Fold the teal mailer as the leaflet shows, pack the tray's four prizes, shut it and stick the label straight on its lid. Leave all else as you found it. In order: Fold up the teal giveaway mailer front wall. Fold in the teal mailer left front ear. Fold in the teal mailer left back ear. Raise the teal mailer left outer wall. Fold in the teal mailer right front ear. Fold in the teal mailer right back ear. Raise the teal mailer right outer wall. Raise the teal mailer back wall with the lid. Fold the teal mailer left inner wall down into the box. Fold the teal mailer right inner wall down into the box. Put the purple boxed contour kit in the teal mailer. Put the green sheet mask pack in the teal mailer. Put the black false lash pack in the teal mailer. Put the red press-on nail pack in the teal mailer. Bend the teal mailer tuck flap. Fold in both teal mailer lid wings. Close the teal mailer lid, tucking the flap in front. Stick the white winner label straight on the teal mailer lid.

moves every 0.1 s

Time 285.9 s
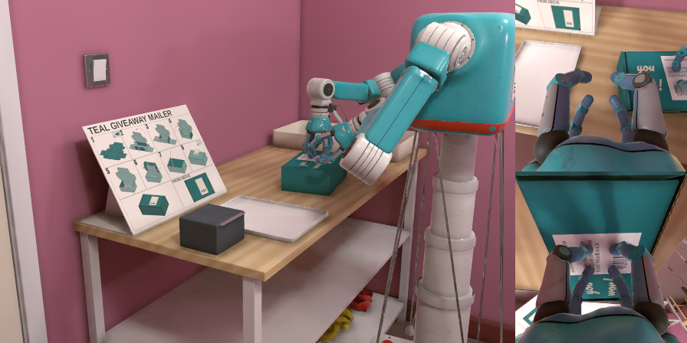C516 R550612694498600497540498408035t500476623i524500623m500524623r476500623e611564736 L544598644425559529487443581040t500527623i527500623m500474623r473500623e565582561

R501505500 L486494480498500494500
L489495483499500496500
R501500499 L492497488499500497500
R501494499
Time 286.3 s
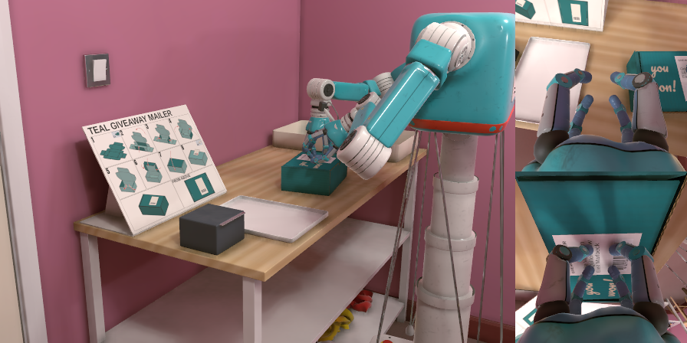C516 R550612694498600498540498408035t500476623i524500623m500524623r476500623e611564736 L540597638429564528483445582040t500527623i527500623m500474623r473500623e562576553

R505488498 L499498499
R512485496
R518490493
R519500492 L501499500
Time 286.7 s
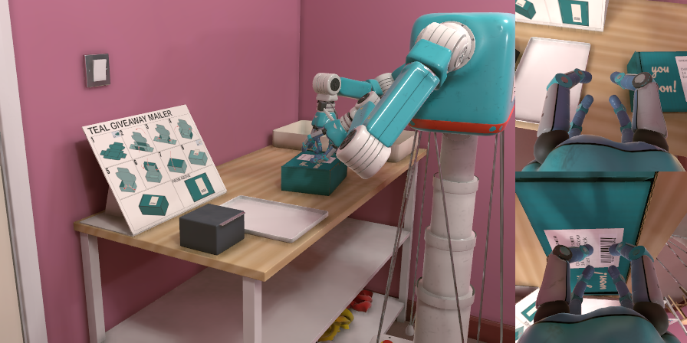C516 R555608692498600497540498408035t500476623i524500623m500524623r476500623e612565738 L540596638429564528483445582040t500527623i527500623m500474623r473500623e561576553

R515507494
R507509498
R502509499
R500508500
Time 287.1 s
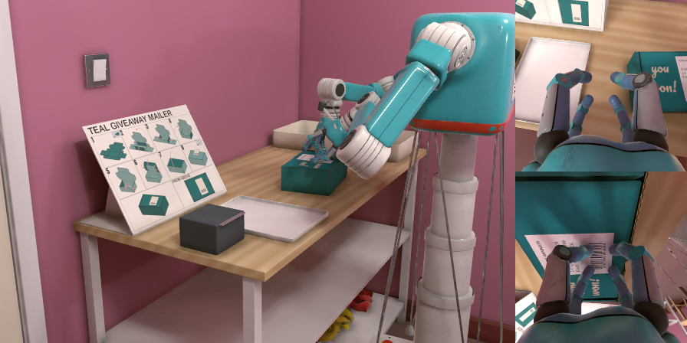C516 R558612691499600497540498408035t500476623i524500623m500524623r476500623e615568738 L540597638429564528483445582040t500527623i527500623m500474623r473500623e561576553

R500505499
R501503499
R501498499
R501489499
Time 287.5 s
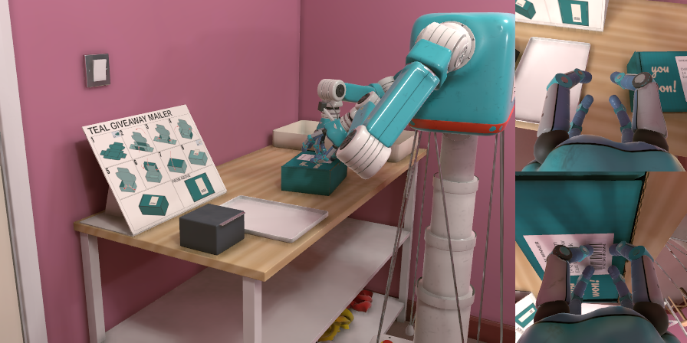C516 R558612691499600498540498408035t500476623i524500623m500524623r476500623e615568738 L540597638429564528483445582040t500527623i527500623m500474623r473500623e562576553

R500478503
R501470508499500500500e494485514
R503471519498500500500e499482524
R504478533497500501500
